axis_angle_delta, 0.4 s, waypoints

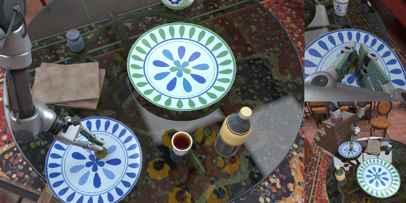R 607 -213 121, 6 -78 -62, -100 -7 -1, 11. Camera 327 -534 1104, 46 17 -87, 34 -94 -1

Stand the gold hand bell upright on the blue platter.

position: -1.1 0.4 -2.5; rotation: 0.74 0.20 -0.64 0.5; gripper: 0.0
